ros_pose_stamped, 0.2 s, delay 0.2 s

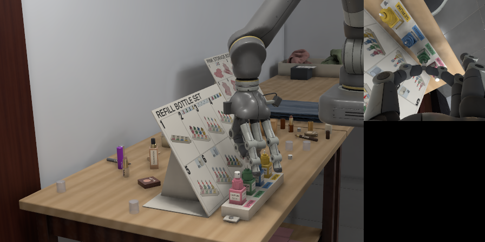R 281 414 130, -1 1 -100, -76 65 1, 7, tips 0 -17 158, 30 95 176, 0 13 160, -30 96 176. Base. Camera -167 1629 543, 45 -86 -24, -89 -46 -3
pose: {position: {x: 0.2814, y: 0.4137, z: 0.1297}, orientation: {x: 0.418, y: -0.908, z: -0.004, w: 0.002}}
gripper: {position: 0.0066}
thumb: {thumb_x: 0.0000, thumb_y: -0.0169, thumb_z: 0.1582}
index: {index_x: 0.0303, index_y: 0.0954, index_z: 0.1764}
middle: {middle_x: 0.0000, middle_y: 0.0130, middle_z: 0.1601}
ring: {ring_x: -0.0303, ring_y: 0.0957, ring_z: 0.1762}
base: {forward: 0.0000, left: 0.0000, turn_left: 0.000}

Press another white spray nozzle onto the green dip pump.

pose: {position: {x: 0.2815, y: 0.4133, z: 0.1267}, orientation: {x: 0.418, y: -0.908, z: -0.005, w: 0.001}}
gripper: {position: 0.0000}
thumb: {thumb_x: 0.0000, thumb_y: -0.0100, thumb_z: 0.1543}
index: {index_x: 0.0303, index_y: 0.0950, index_z: 0.1766}
middle: {middle_x: 0.0000, middle_y: 0.0035, middle_z: 0.1542}
ring: {ring_x: -0.0303, ring_y: 0.0953, ring_z: 0.1763}
